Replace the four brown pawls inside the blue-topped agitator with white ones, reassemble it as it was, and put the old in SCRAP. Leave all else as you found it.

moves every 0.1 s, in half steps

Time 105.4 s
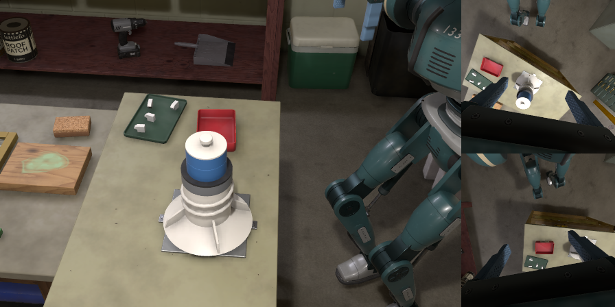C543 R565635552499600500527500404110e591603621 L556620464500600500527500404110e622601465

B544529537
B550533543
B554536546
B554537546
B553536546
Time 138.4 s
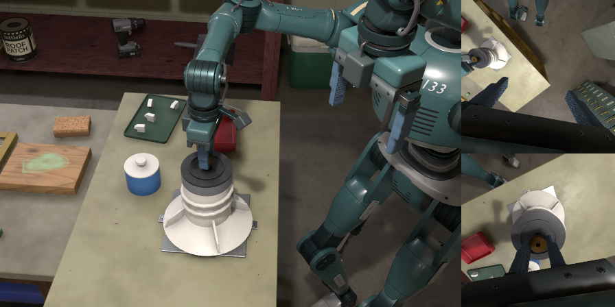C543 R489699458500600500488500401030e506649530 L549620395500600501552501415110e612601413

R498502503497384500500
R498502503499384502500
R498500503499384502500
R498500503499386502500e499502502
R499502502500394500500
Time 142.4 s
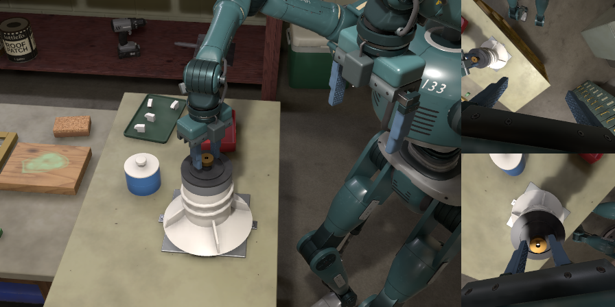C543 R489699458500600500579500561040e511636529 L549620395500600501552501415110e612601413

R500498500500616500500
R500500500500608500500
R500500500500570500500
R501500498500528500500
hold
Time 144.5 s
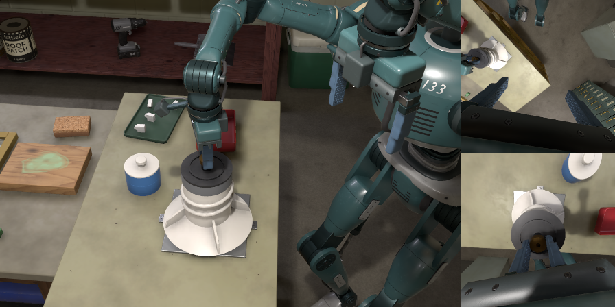C543 R489699458500600501468500595030e509641530 L549620395500600501552501415110e612602413

R500500503497386500500
R500500503497384500500e496508505
R500500503498384499500
R500500503498384499500
R500500503498386499500
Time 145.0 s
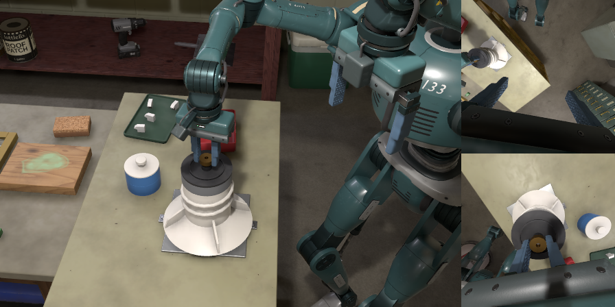C543 R489699458500600500402500520030e508644530 L549620395500600501552501415110e612602413

R499500504498386499500
R499500504500384500500
R499500504500384500500e497508500
R499500504500384500500
R498500503499386502500
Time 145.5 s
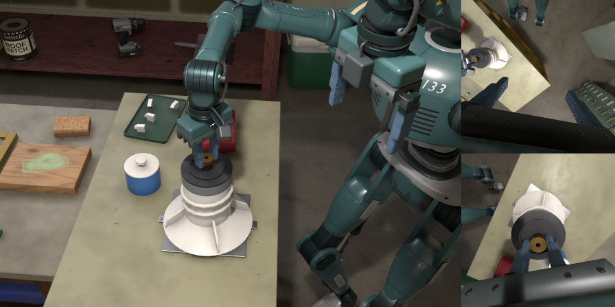C543 R489699458500600500433500426030e507648530 L549620395500600501552501415110e612601413

R498500503499386502500
R498500503499386502500e499504502
R498500503500384500500
R498500503497384500500
R498498503497384500500
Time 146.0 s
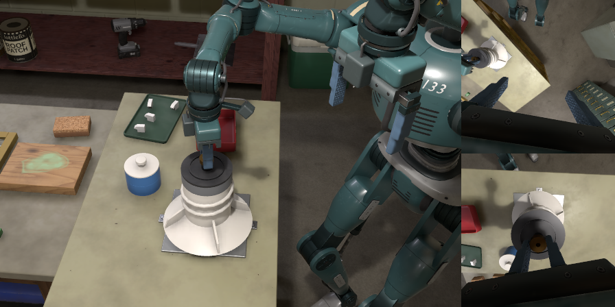C543 R489698458500600500530500404030e506650530 L549620395500600501552501415110e612601413

R498496503497386500500
R499494502500386500500
R499494502499392502500e500500500
R499492502497430500500
R499492502500472500500
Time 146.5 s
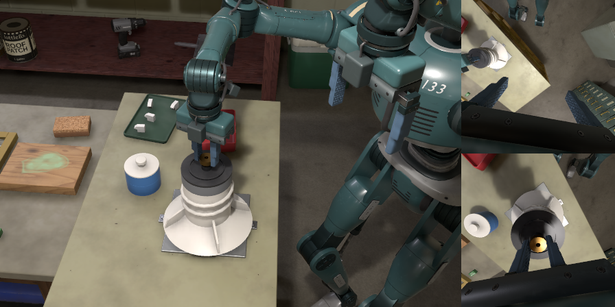C543 R489698458500600500590500457029e506652530 L549620395500600501552501415110e612601413

hold
hold
R499496502
R499500502500502500510
hold
R500502503
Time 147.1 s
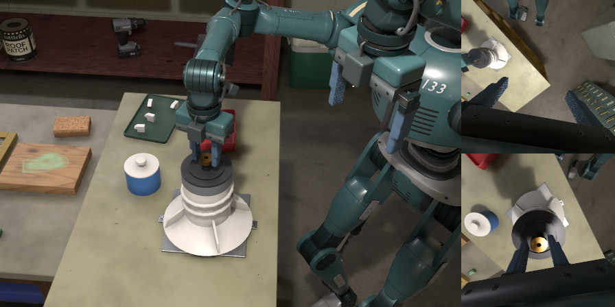C543 R489698458500600500590500457039e506652530 L549620395500600501552501415110e612601413

hold
R501500498500508500500
R501500498500546500500
R500500500500588500500
R500500500500610500500
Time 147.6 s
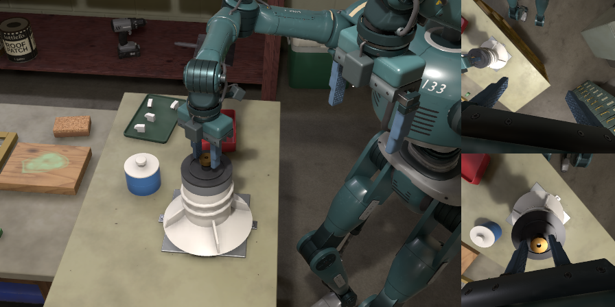C543 R489699458500600500572500431039e506651531 L549620395500600501552501415110e612601413

R500498500500614500500
R500500500501616498500e503486500
R500500500501616498500
R500498500503616500500
R500500500503614500500
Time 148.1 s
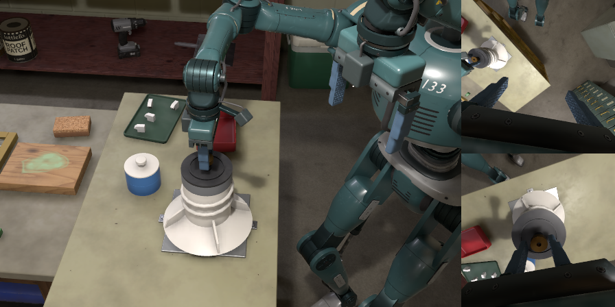C543 R489699458500600500478500403039e506649531 L549620395500600501552501415110e612601413

R500500500500616500500
R500500500500616500500
R500500500500614500500
R500500497503616500500e506486499
R500500500503614500500
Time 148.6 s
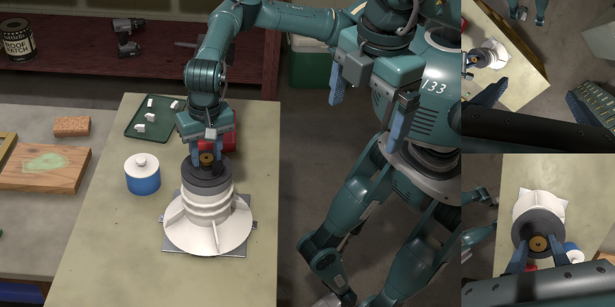C543 R489699458500600500405500470039e507647531 L549620395500600501552501415110e612601413

R500498500500616500500
R500500500500616500500
R500500500500614500500e506482499
R500500500501616498500
R500498500501616498500
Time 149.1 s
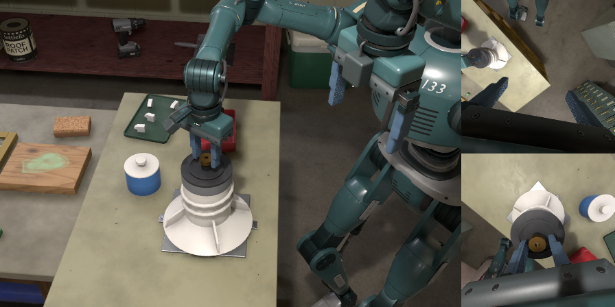C543 R489699458500600500425500566039e508643531 L549620395500600501552501415110e612601413

R500500500503616500500
R500500500502616501500
R500500500500616500500
R500500500500614500500
R500500500501616498500e509478495
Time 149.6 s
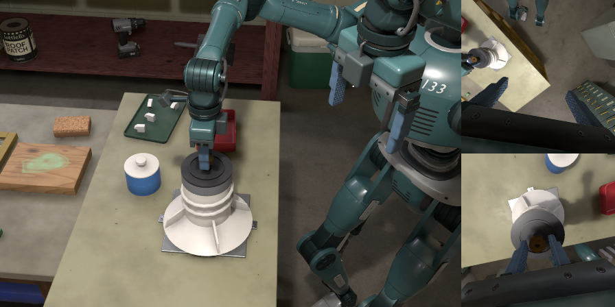C543 R489699458500600500519500598039e509640530 L549620395500600501552501415110e612601413

R501500498501616498500
R498498499501616498500
R500500500500616500500
R500500500502614501500
R500500500501606498500
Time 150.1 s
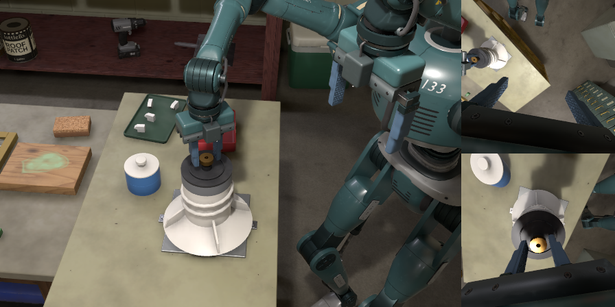C543 R489699458500600500594500533039e512635529 L549620395500600501552501415110e612601413

R498498499501570498500
R500500500500528500500
hold
R500500500500500500460
R500500500
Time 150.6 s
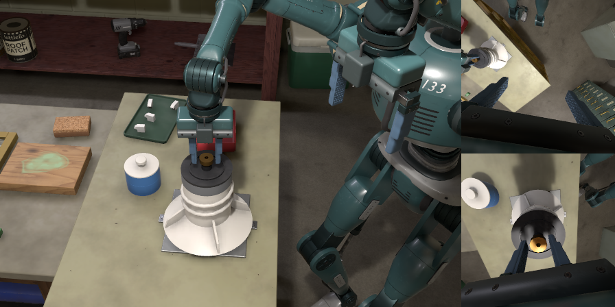C543 R489698458500600500600500502038e512633528 L549620395500600501552501415110e612601413

hold
hold
hold
hold
R499500502500454500500
R499500502500408500500
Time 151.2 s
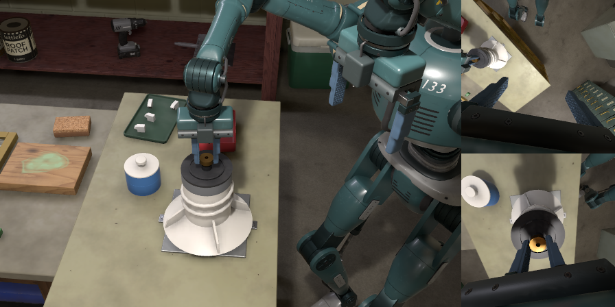C543 R489698458500600500599500514029e512634529 L549620395500600501552501415110e612601413

R499500502499386502500
R499500502499384502500
R499500502500384500500
R499500502497386500500e493512502
R499500502497386500500
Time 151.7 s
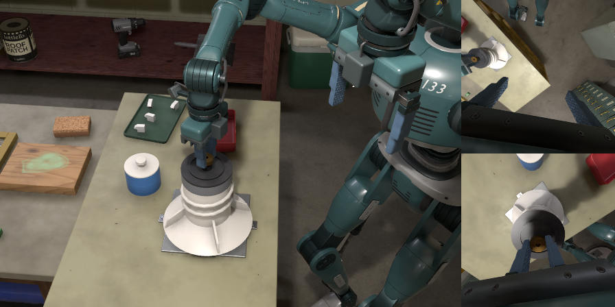C543 R489698458500600500539500592028e510639530 L549620395500600501552501415110e612601413

R499500502499384502500
R499500502497386500500
R499500502497384500500
R500500503497384500500
R500500503497386500500e496508505
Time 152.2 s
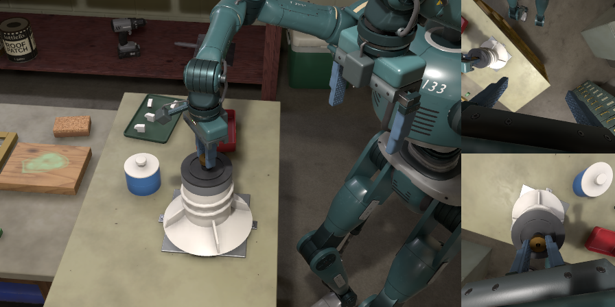C543 R489698458500600500441499581028e508643530 L549620395500600501552501415110e612601413

R500500503498384499500
R500500503498386499500
R500500503498386499500
R499500504498384499500
R499500504498386499500
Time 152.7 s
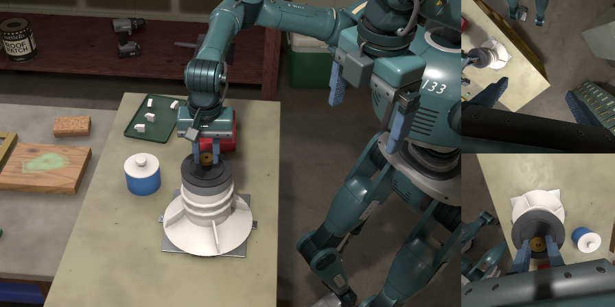C543 R489698458499600500400499490028e507646530 L549620395500600501552501415110e612601413

R499502504498384499500e498508503
R499502504498386499500
R499502504498386499500
R498502503500384500500
R498502503499384502500
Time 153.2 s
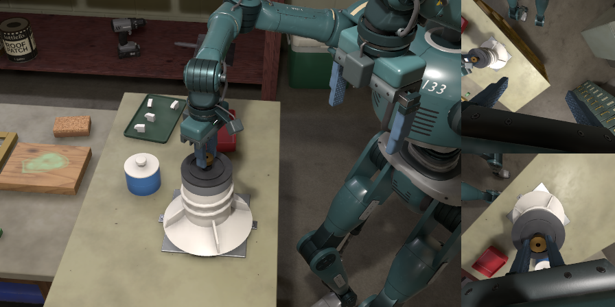C543 R489698458500600500458500409028e506649530 L549620395500600501552501415110e612601413

R498502503497384500500
R498500503497384500500e498504503
R498500503497386500500
R498498503497384500500
R498496503497382500500
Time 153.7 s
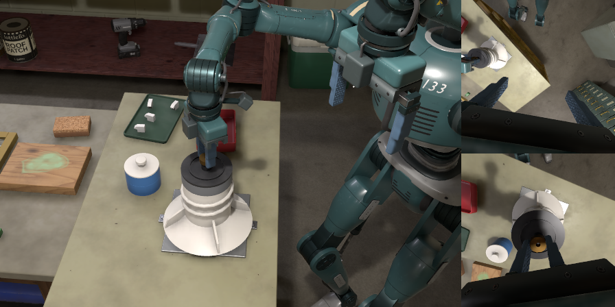C543 R489698458500600500557500418028e506651530 L549620395500600501552501415110e612601413

R499494502497392500500
R499494502498432499500
R499498502500472500500
hold
hold
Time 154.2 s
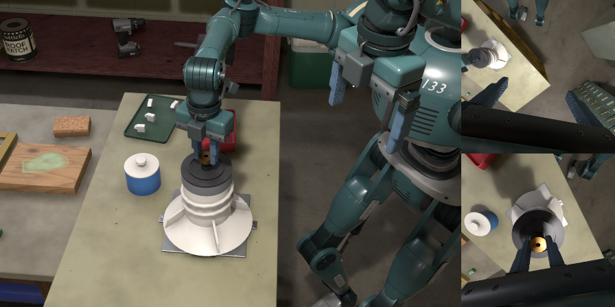C543 R489697458500600500590500457028e506652530 L549620395500600501552501415110e612601413

R499482504
R499466512
R497462536500506500500
R495474562500512500500e500486558
R489500590500516500500e500498586
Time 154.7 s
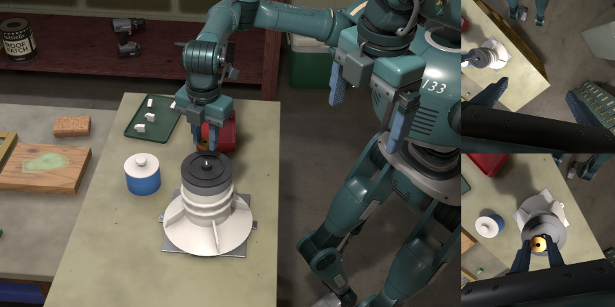C543 R488691465500600500588500453028e506649537 L549620395500600501552501415110e612601413

R488528607500520500500e502514602
R489562605501524498500
R492588589501526498500
R491604574503524500500
R492612569502524501500
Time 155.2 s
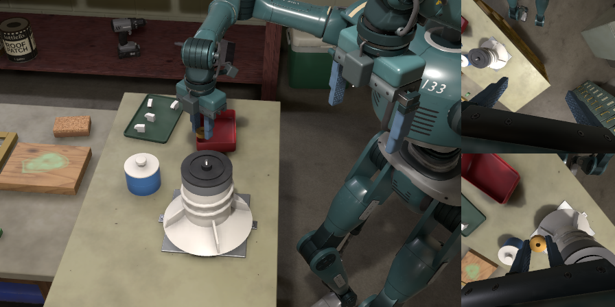C543 R485708490500600500577500436028e507658561 L549620395500600501552501415110e612601413

R493610565500522500500
R494612564500522500500
R494610554500518500500e515534539
R494606544500516500500e512528527
R498588526
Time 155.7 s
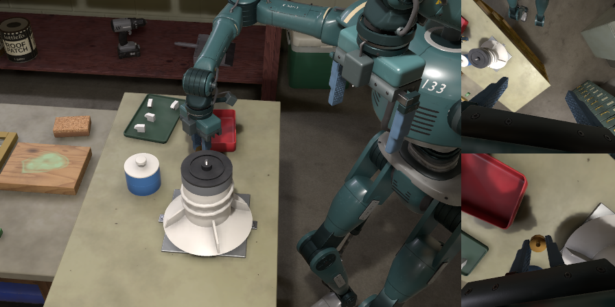C543 R484737505500600500564500424028e511668573 L549620395500600501552501415110e612601413

R500566510
R499542502
R498530499
R500514497
R500504500
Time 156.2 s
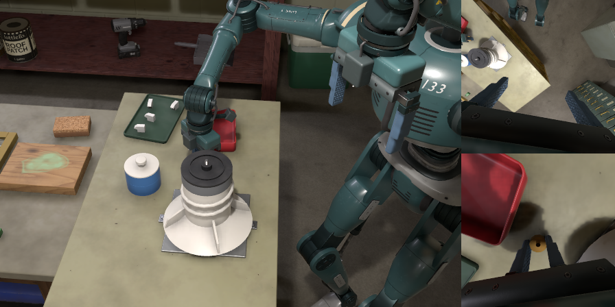C543 R484749506500600500564500423028e511672572 L549620395500600501552501415110e612601413

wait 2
R500500500
R500504500
R500508500
R500500500
hold
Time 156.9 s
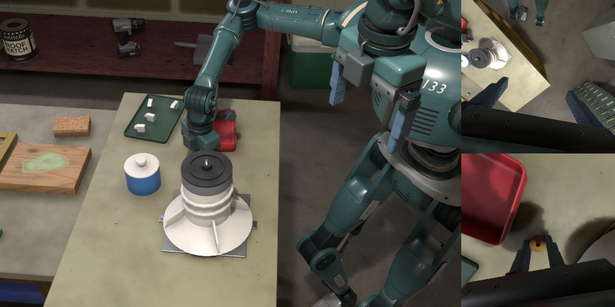C543 R484749506500600500564500423028e511672572 L549620395500600501552501415110e612601413

hold
hold
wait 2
R500500500500500500514
hold
hold
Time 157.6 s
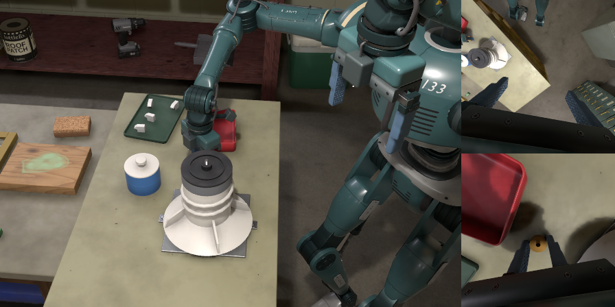C543 R484749506500600500564500423038e511672572 L549620395500600501552501415110e612601413

hold
R500496500
R500478500
R500454500
R501422498
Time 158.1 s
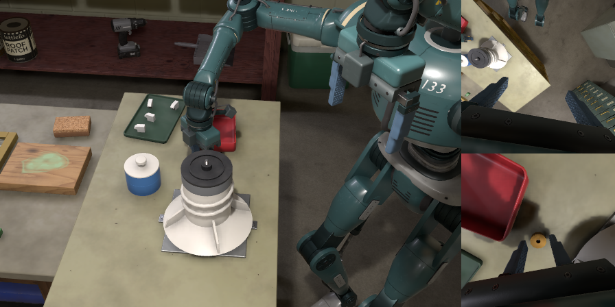C543 R484744506500600500564500423042e511670573 L549620395500600501552501415110e612601413

R502400497
R501382486
R504380472500500500494
R505382451e485454461
R507394435
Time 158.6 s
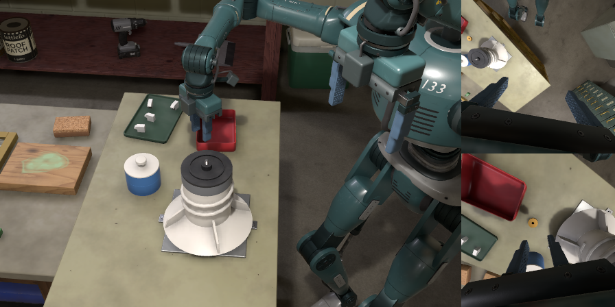C543 R484715500500600499563500423036e510661571 L549620395500600501552500415110e612601413

R510406419
R511416407
R512430396
R512446390
R513470389
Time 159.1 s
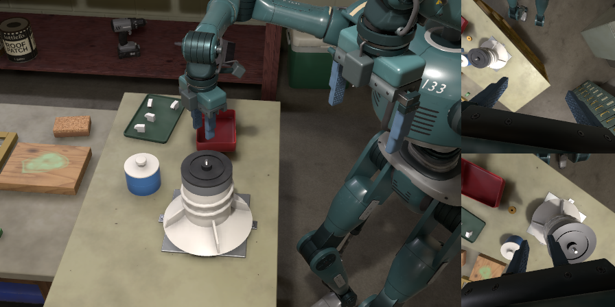C543 R487695476500600500563500422036e505652547 L549620395500600501552500415110e612601413

R511490397
R509502423e505490425
R504506452
R502506478
R501504493
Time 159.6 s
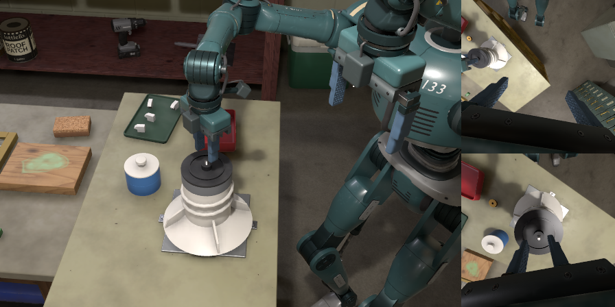C543 R489694458500600500563500422036e506650530 L549620395500600501552501415110e612602413

hold
hold
R500518500
R498536499
R497542500
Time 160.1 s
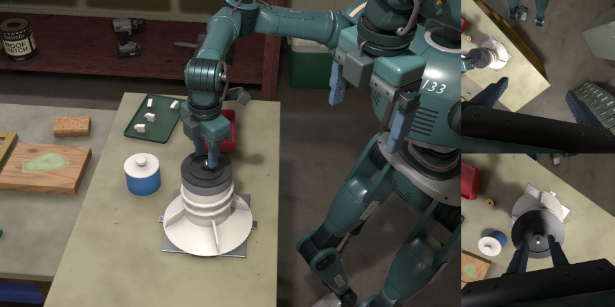C543 R489699458499600500563500422036e506651530 L549620395500600501552501415110e612602413

R498532499
R500518500
R500506500
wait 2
R500500500500500500464
hold
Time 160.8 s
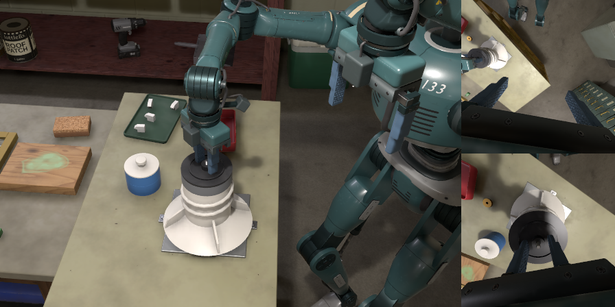C543 R489702458499600500563500423035e505653531 L549620395500600501552501415110e612602413

hold
hold
hold
hold
R500490500
R500472500
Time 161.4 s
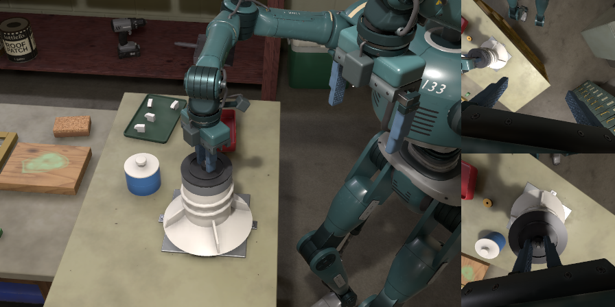C543 R489702458499600500563500422022e505653531 L549620395500600501552501415110e612602413

R502456501
R505448506
R512454524
R524466551
R536490578
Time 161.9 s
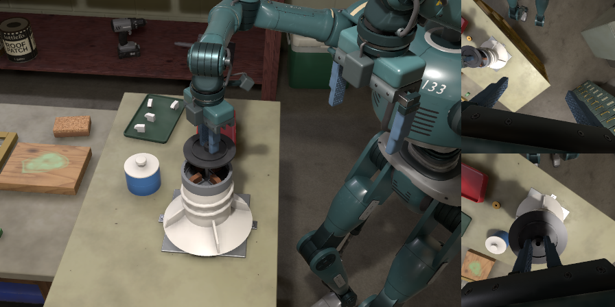C543 R491691463499600500563500422022e506649535 L549620395500600501552501415110e612602413

R546514601
R550540609e508520615
R547564602e514528607
R543582594e518540597
R540598586e523544588
